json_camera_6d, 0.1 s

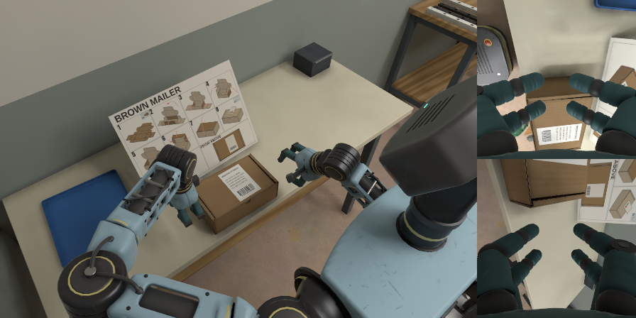R 149 18 1024, -40 5 92, -43 -89 -14, 39, tips 18 -28 131, 19 27 131, -19 28 131, -19 -28 131. L -145 131 935, -7 55 83, -58 -70 42, 23, tips 19 20 109, 19 -20 109, -19 -20 109, -19 19 109. Base. Camera 1720, -2 -66 -75
{"right": {"position": [0.149, 0.018, 1.024], "rotation": [-0.811, 0.449, -0.375, -0.431, -0.892, -0.137], "gripper": 0.039, "thumb": [0.018, -0.028, 0.131], "index": [0.019, 0.027, 0.131], "middle": [-0.019, 0.028, 0.131], "ring": [-0.019, -0.028, 0.131]}, "left": {"position": [-0.145, 0.131, 0.935], "rotation": [-0.814, 0.451, -0.366, -0.577, -0.701, 0.420], "gripper": 0.023, "thumb": [0.019, 0.020, 0.109], "index": [0.019, -0.020, 0.109], "middle": [-0.019, -0.020, 0.109], "ring": [-0.019, 0.019, 0.109]}, "base": [0.000, 0.000, 0.000]}

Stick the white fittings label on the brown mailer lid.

{"right": {"position": [0.161, 0.004, 1.025], "rotation": [-0.811, 0.449, -0.375, -0.431, -0.892, -0.136], "gripper": 0.076, "thumb": [0.018, -0.052, 0.131], "index": [0.019, 0.051, 0.131], "middle": [-0.019, 0.052, 0.131], "ring": [-0.019, -0.052, 0.131]}, "left": {"position": [-0.146, 0.124, 0.921], "rotation": [-0.814, 0.450, -0.367, -0.577, -0.701, 0.420], "gripper": 0.054, "thumb": [0.019, 0.040, 0.124], "index": [0.019, -0.042, 0.127], "middle": [-0.019, -0.042, 0.127], "ring": [-0.019, 0.042, 0.127]}, "base": [0.000, 0.000, 0.000]}
